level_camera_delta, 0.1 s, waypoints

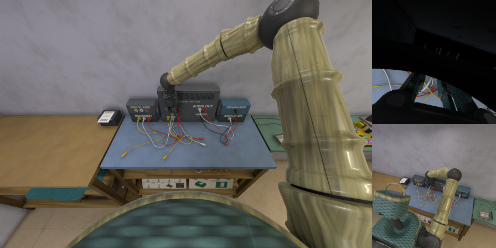R -92 539 639, 0 99 12, 100 0 0, 26. Base. Head 0 46. Camera 679, 0 72 70, 100 0 0

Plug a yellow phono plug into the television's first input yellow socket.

R499486495500500500500 B500500500 E498499
